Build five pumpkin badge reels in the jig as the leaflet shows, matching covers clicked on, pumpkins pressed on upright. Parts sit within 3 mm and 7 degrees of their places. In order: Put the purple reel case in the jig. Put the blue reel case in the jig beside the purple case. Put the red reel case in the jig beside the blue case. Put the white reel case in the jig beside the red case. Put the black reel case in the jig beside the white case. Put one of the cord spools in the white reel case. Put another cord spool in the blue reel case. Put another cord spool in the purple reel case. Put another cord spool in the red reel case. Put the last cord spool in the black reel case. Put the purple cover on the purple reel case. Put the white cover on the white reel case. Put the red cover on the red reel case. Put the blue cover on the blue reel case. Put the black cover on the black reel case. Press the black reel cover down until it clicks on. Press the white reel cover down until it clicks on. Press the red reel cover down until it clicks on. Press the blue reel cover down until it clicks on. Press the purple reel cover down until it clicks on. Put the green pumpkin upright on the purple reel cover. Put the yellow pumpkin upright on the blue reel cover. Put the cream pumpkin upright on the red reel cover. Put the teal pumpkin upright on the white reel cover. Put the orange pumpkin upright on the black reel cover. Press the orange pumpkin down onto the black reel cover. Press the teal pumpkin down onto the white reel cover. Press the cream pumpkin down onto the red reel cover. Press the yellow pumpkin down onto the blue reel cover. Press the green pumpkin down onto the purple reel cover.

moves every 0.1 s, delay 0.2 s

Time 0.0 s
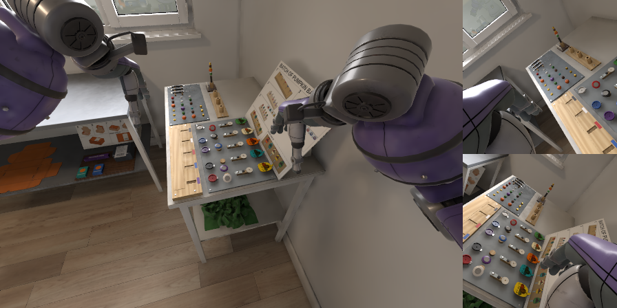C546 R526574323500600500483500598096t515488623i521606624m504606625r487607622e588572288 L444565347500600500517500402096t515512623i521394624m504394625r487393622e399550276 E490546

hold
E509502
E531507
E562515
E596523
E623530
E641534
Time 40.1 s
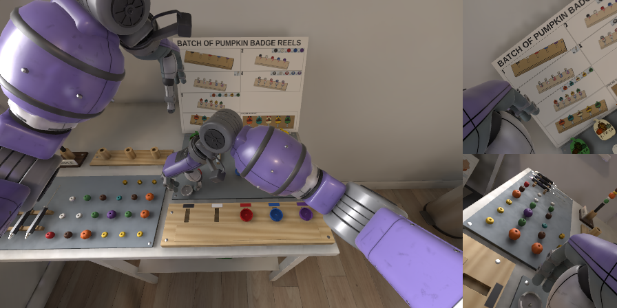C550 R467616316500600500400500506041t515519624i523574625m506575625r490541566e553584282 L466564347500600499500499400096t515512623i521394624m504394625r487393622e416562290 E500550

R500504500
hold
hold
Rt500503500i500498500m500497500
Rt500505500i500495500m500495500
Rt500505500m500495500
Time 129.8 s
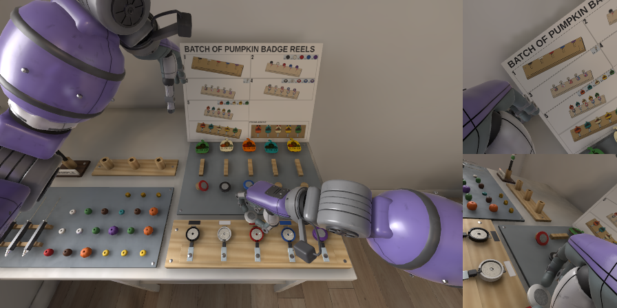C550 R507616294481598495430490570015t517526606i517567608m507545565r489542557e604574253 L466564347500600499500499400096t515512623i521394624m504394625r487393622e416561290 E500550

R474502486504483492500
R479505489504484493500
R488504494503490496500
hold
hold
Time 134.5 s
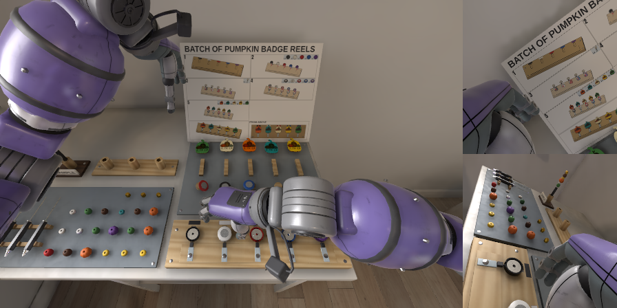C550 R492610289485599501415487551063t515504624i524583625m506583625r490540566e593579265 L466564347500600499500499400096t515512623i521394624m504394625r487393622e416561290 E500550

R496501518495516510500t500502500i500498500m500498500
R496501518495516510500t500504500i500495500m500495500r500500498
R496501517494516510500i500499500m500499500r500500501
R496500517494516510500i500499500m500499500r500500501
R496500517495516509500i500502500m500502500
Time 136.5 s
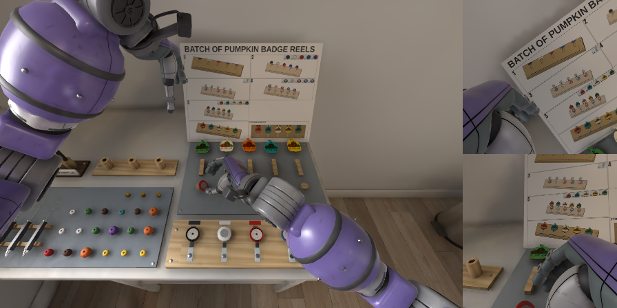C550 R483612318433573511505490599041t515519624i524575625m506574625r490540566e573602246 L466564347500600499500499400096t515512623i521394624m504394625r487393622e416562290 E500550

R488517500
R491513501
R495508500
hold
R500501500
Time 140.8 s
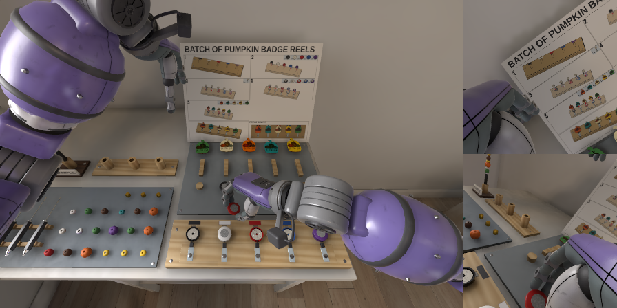C550 R500611298469595495443486581026t515526624i524567625m506568626r490541561e597583254 L466564347500600499500499400096t515512623i521394624m504394625r487393622e416562290 E500550

R515499483503485489500
R515499483503485489500
R514502484504485490500
R512508486504484489500
R508508491503488491500
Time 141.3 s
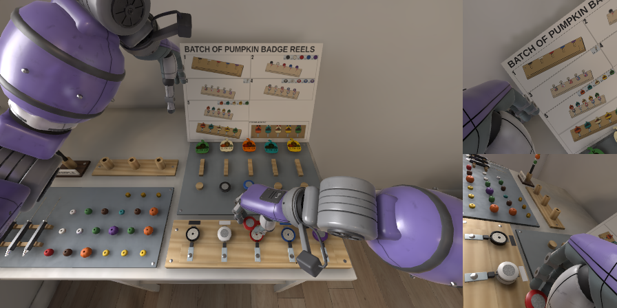C550 R508611289490599496422495562026t515526624i524567625m506568626r490541561e603574255 L466564347500600499500499400096t515512623i521394624m504394625r487393622e416562290 E500550

R503504496501494496500
R501501499
hold
hold
R500501500497501505500
R501502500495501509500
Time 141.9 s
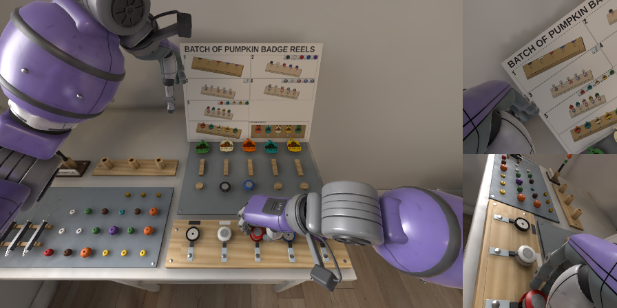C550 R512613285500600499413500550026t515526624i524567625m506568626r490541561e605572255 L466564347500600499500499400096t515512623i521394624m504394625r487393622e416562290 E500550

R501504500496501507500
R500504500
R499504500t499505499i499498499m501497499
R500503500
Re501497501
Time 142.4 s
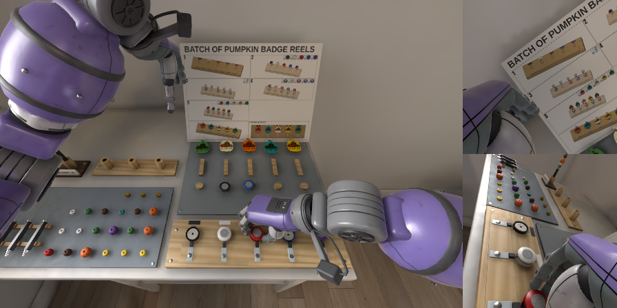C550 R511615285492599495414496551026t515526624i524567625m506568626r490541561e607570252 L466564347500600499500499400096t515512623i521394624m504394625r487393622e416562290 E500550

hold
hold
hold
Rt500502500i500499500m500498500
Rt501500500i500499500m500499500
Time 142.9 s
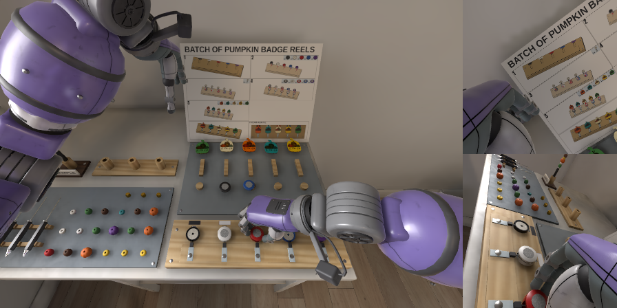C550 R511616285492599495414495551026t514526624i523566625m507568626r490541561e608570252 L466564347500600499500499400096t515512623i521394624m504394625r487393622e416562290 E500550

Rt500499500i500501500m500501500
R500499500t500498500i500502500m500502500
R500495500t500498500i500503500m500503500
R500491500t500497500i500503500m500503500
R500490501t500495500i500505500m500505500r500500502
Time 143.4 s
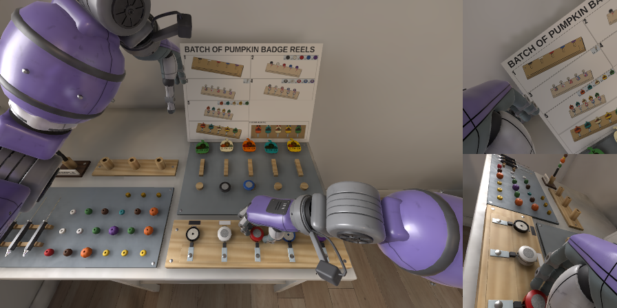C550 R511616285492599495414496551029t514524625i524567625m507569626r490541561e608570252 L466564347500600499500499400096t515512623i521394624m504394625r487393622e416562290 E500550

R500491505i500505500r500499503
R499494517501500499500r500499504
R497498529502500498500
R496500538502500497500m499500499
R497500544502500497500r500500501
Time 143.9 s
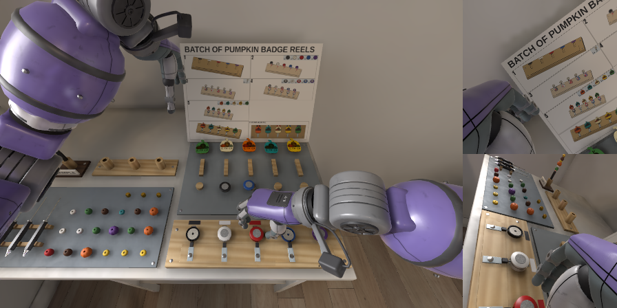C550 R511611289492600495414496551040t514519625i524574625m507575626r490540564e607568255 L466564347500600499500499400096t515512623i521394624m504394625r487393622e416562290 E500550

R497500546502500497500t501500500
R497501544502500497500
R497505539502500497500
R497509531502500497500
R499507517
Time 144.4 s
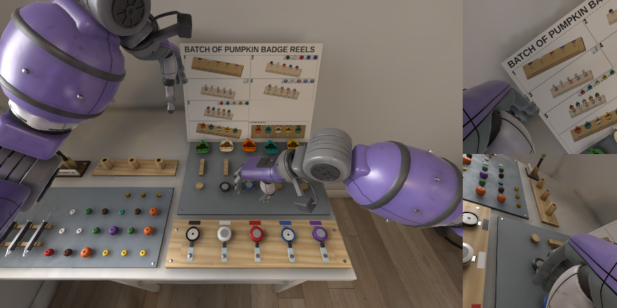C550 R510611311498600498414499551041t515518625i524574625m506575625r490540566e599570267 L466564347500600499500499400096t515512623i521394624m504394625r487393622e416562290 E500550

R500502506
R500500501501500500500
hold
R500501499
R501505499
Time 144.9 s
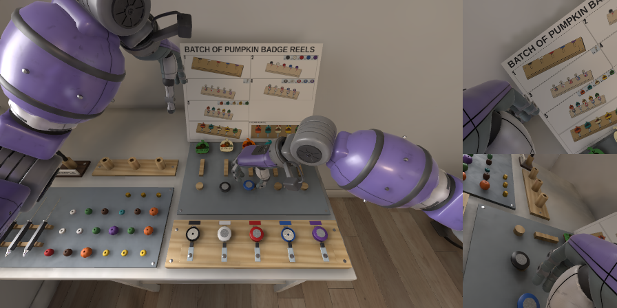C550 R509614320500600500414500551041t515518625i524574625m506575625r490540566e595571271 L466564347500600499500499400096t515512623i521394624m504394625r487393622e416562290 E500550

R501510500
R500511500e501501499
R499509500
R500505500
hold
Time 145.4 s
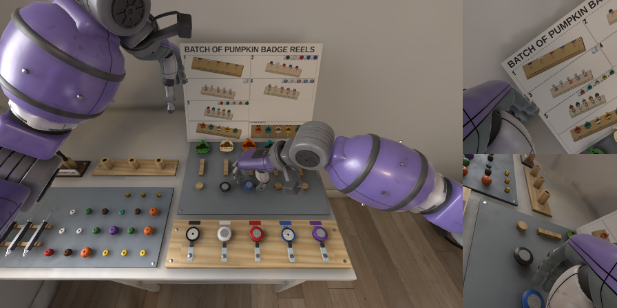C550 R509617319500600500414500550041t515518625i524574625m506575625r490540566e595572270 L466564347500600499500499400096t515512623i521394624m504394625r487393622e416562290 E500550

hold
hold
Rt500506499i500496500m500496500
Rt500506499
Rt500505500i500496500m500496500
Rt500503500i500496500m500496500
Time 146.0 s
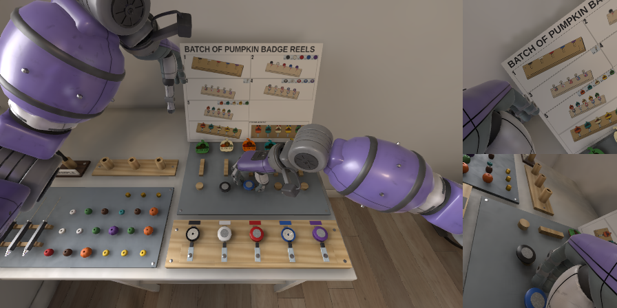C550 R509618319500600500414500551036t515521624i524572625m506573625r490540566e595572270 L466564347500600499500499400096t515512623i521394624m504394625r487393622e416562290 E500550

Rt500503500i500496500m500496500
Rt500498500i500496500m500496500
Ri500496500m500496500
Ri500496500m500496500
Ri500495500m500496500
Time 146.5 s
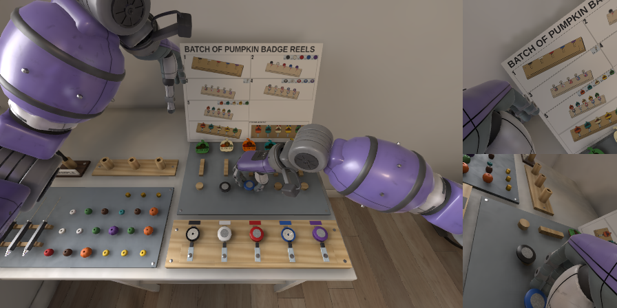C550 R509618319500600500414500551029t515523624i524567625m506567625r490540566e595572270 L466564347500600499500499400096t515512623i521394624m504394625r487393622e416562290 E500550

Ri500495500m500495500
Rt500504500i500499500m501500500
Rt500507499m500500499r500500498
R500497500t500509499i500499499m500499499r500500497
R500492500m500497499
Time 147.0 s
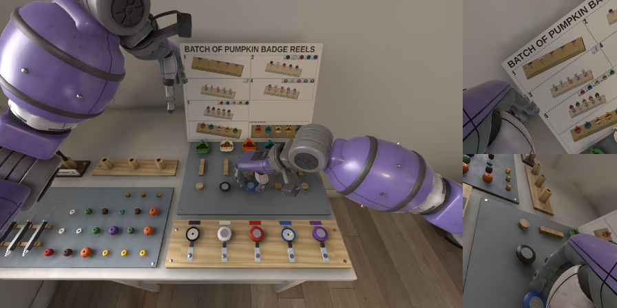C550 R509618319500600500414500551027t515521625i524563626m506564625r490540566e595572270 L466564347500600499500499400096t515512623i521394624m504394625r487393622e416562290 E500550

R502487497t501505499i499496499r500500497
R506486490
R512490482
R516496474t501506499r500501499
R520500468
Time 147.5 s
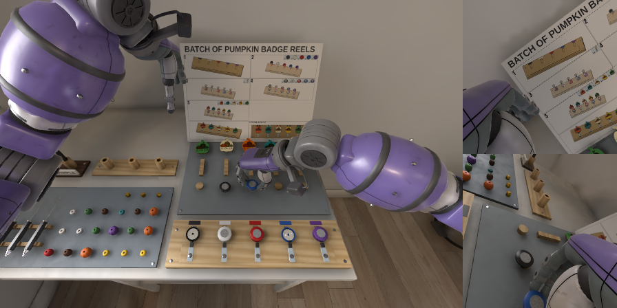C550 R511613316500600500414500551026t515522624i524564625m507564625r490540561e596570270 L466564347500600499500499400096t515512623i521394624m504394625r487393622e416562290 E500550

R523501462
R526501458
R526500458
R524500461
R520501468500499501500
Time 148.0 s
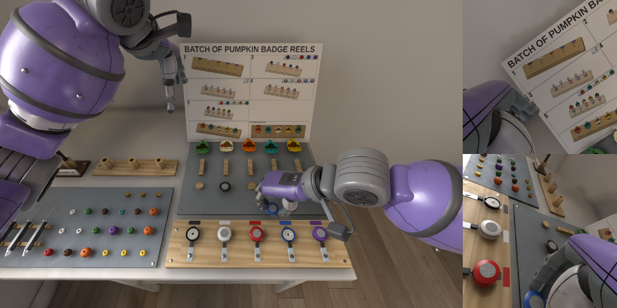C550 R523613297500600501414500551026t515522624i524564626m507564625r490541561e609564255 L466564347500600499500499400096t515512623i521394624m504394625r487393622e416562290 E500550

R514502478
R507501490499500500500
hold
hold
R498502501500500501500
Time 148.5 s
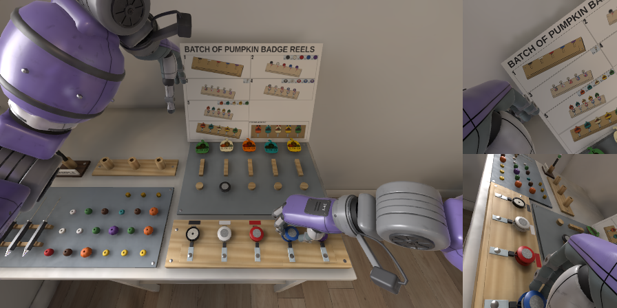C550 R530613285499600501414499550026t515522624i524563626m507564625r490541561e618554242 L466564347500600499500499400096t515512623i521394624m504394625r487393622e416562290 E500550

R496503502
R497504502499500501500
R499505501
R500505500
R500504499
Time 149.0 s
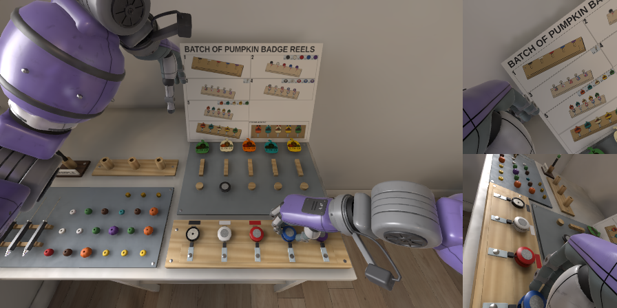C550 R529614286498600500414498550026t515522624i524563626m507564625r490541561e618555242 L466564347500600499500499400096t515512623i521394624m504394625r487393622e416562290 E500550

hold
R500501500
hold
hold
Rt500505500i500498500m500498500
